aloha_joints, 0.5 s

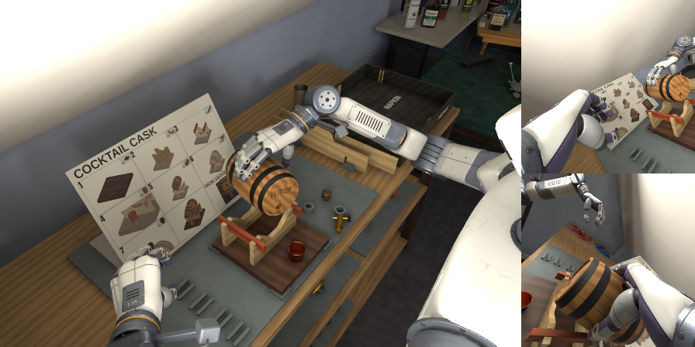R joints 47 40 -33 98 95 -68 -39, 567 -116 1015, 13 37 -92, 25 89 39, 96, tips 16 -16 122, 21 111 121, 4 111 123, -12 109 121, -28 106 101. L joints 11 35 16 126 78 -69 -3, 495 233 1070, 33 -56 -76, -74 35 -57, 28, tips 15 -25 124, 21 -69 125, 4 -68 125, -13 -69 122, -28 -71 109. Torso joints 691. Camera 118 442 1653, 48 -58 -66, -77 -63 0
[0.190, 0.608, 0.287, 2.195, 1.362, -1.204, -0.049, 0.29, 0.015, -0.025, 0.124, 0.021, -0.069, 0.125, 0.004, -0.068, 0.125, -0.013, -0.069, 0.122, -0.028, -0.071, 0.109, 0.824, 0.689, -0.575, 1.702, 1.652, -1.183, -0.685, 1.00, 0.016, -0.016, 0.122, 0.021, 0.111, 0.121, 0.004, 0.111, 0.123, -0.012, 0.109, 0.121, -0.028, 0.106, 0.101, 0.691]

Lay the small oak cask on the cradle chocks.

[0.187, 0.608, 0.290, 2.198, 1.363, -1.204, -0.049, 0.29, 0.016, -0.025, 0.124, 0.021, -0.069, 0.125, 0.004, -0.068, 0.125, -0.013, -0.070, 0.122, -0.028, -0.071, 0.109, 0.913, 0.630, -0.706, 1.736, 1.558, -1.303, -0.782, 1.00, 0.012, 0.013, 0.125, 0.019, 0.089, 0.127, 0.005, 0.098, 0.125, -0.011, 0.100, 0.123, -0.028, 0.106, 0.101, 0.691]
